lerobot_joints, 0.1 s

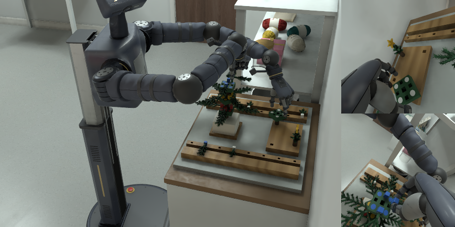R joints 103 24 -89 91 115 -60 -12, 492 48 297, -11 2 -99, 20 98 0, 1, tips 15 36 124, 16 59 125, 7 45 63, -10 43 56, -22 42 51. L joints 85 24 -95 59 106 -47 -26, 691 90 117, 0 0 -100, -59 81 0, 50, tips 15 -2 125, 15 -91 125, 6 -44 74, -10 -40 66, -21 -39 59. Torso joints 728. Base. Camera 559 -1404 1100, -19 81 -56, 98 19 -5
{"right_j1.pos": 102.6, "right_j2.pos": 24.0, "right_j3.pos": -89.4, "right_j4.pos": 91.2, "right_j5.pos": 114.9, "right_j6.pos": -60.0, "right_j7.pos": -11.6, "right_grip.pos": 1, "right_thumb_x.pos": 15.0, "right_thumb_y.pos": 36.0, "right_thumb_z.pos": 124.1, "right_index_x.pos": 15.8, "right_index_y.pos": 59.1, "right_index_z.pos": 124.8, "right_middle_x.pos": 6.8, "right_middle_y.pos": 45.3, "right_middle_z.pos": 62.9, "right_ring_x.pos": -10.1, "right_ring_y.pos": 43.4, "right_ring_z.pos": 55.6, "right_little_x.pos": -21.9, "right_little_y.pos": 42.2, "right_little_z.pos": 51.1, "left_j1.pos": 84.9, "left_j2.pos": 24.1, "left_j3.pos": -95.2, "left_j4.pos": 58.5, "left_j5.pos": 105.7, "left_j6.pos": -46.9, "left_j7.pos": -26.4, "left_grip.pos": 52, "left_thumb_x.pos": 15.1, "left_thumb_y.pos": -2.4, "left_thumb_z.pos": 124.5, "left_index_x.pos": 15.0, "left_index_y.pos": -91.1, "left_index_z.pos": 125.3, "left_middle_x.pos": 6.3, "left_middle_y.pos": -43.8, "left_middle_z.pos": 74.2, "left_ring_x.pos": -9.7, "left_ring_y.pos": -40.4, "left_ring_z.pos": 65.7, "left_little_x.pos": -21.0, "left_little_y.pos": -38.7, "left_little_z.pos": 59.2, "t1.pos": 728.1, "forward.pos": 0.0, "left.pos": 0.0, "turn_left.pos": 0.0}

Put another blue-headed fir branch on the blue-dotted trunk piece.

{"right_j1.pos": 101.8, "right_j2.pos": 23.9, "right_j3.pos": -89.6, "right_j4.pos": 91.3, "right_j5.pos": 114.6, "right_j6.pos": -59.7, "right_j7.pos": -11.8, "right_grip.pos": 0, "right_thumb_x.pos": 16.0, "right_thumb_y.pos": 46.5, "right_thumb_z.pos": 120.5, "right_index_x.pos": 17.7, "right_index_y.pos": 48.9, "right_index_z.pos": 122.1, "right_middle_x.pos": 6.8, "right_middle_y.pos": 45.3, "right_middle_z.pos": 62.8, "right_ring_x.pos": -10.2, "right_ring_y.pos": 43.7, "right_ring_z.pos": 55.3, "right_little_x.pos": -21.3, "right_little_y.pos": 41.4, "right_little_z.pos": 51.4, "left_j1.pos": 84.9, "left_j2.pos": 24.1, "left_j3.pos": -95.2, "left_j4.pos": 58.6, "left_j5.pos": 105.7, "left_j6.pos": -46.9, "left_j7.pos": -26.4, "left_grip.pos": 52, "left_thumb_x.pos": 15.2, "left_thumb_y.pos": -2.9, "left_thumb_z.pos": 124.5, "left_index_x.pos": 15.3, "left_index_y.pos": -91.5, "left_index_z.pos": 125.1, "left_middle_x.pos": 6.4, "left_middle_y.pos": -43.2, "left_middle_z.pos": 73.8, "left_ring_x.pos": -9.7, "left_ring_y.pos": -40.6, "left_ring_z.pos": 65.7, "left_little_x.pos": -21.6, "left_little_y.pos": -38.8, "left_little_z.pos": 58.4, "t1.pos": 728.1, "forward.pos": -0.2, "left.pos": 0.0, "turn_left.pos": 0.0}
